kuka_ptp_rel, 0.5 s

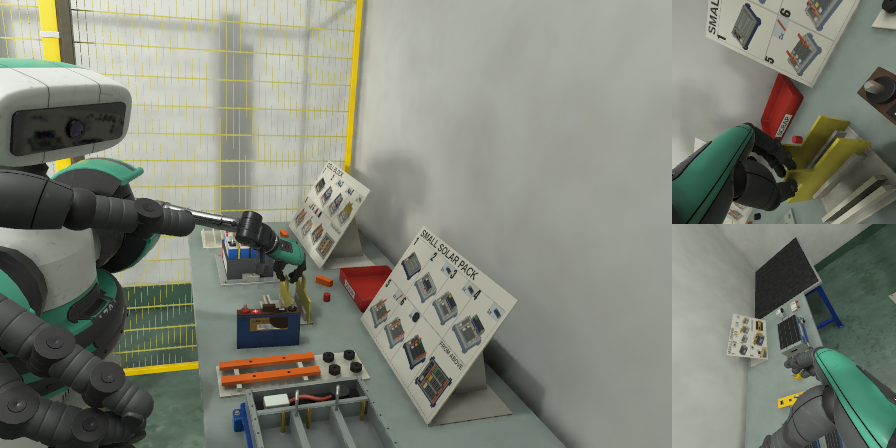R joints 70 119 -12 128 96 -84 144, 333 -405 569, 90 24 -35, 8 -91 -41, 96, tips 15 -12 123, 21 106 124, 4 106 125, -13 107 122, -28 104 102. L joints 112 124 -122 121 28 -56 25, 304 612 110, -11 50 -86, -96 -29 -4, 8, tips 15 -35 125, 24 -57 126, 6 -58 126, -10 -40 66, -21 -39 60. Torso joints 322. Base. Camera 425 -644 700, 0 95 -33, 100 3 7

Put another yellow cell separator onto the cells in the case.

R: PTP_REL {A1 -0.08, A2 -0.03, A3 0.06, A4 -0.03, A5 -0.02, A6 -0.01, A7 0.01}
L: PTP_REL {A1 0.32, A2 0.08, A3 -0.45, A4 -0.07, A5 -0.28, A6 0.06, A7 0.03}
L: GRIP(0.5)
L: SET_thumb({thumb_x 0.5, thumb_y -13.7, thumb_z -4.5})
L: SET_index({index_x -1.2, index_y 10.2, index_z -2.4})
L: SET_middle({middle_x 0.1, middle_y 6.0, middle_z -2.6})
L: SET_ring({ring_x 0.1, ring_y -1.1, ring_z -2.0})
L: SET_little({little_x -0.4, little_y 0.0, little_z -2.0})
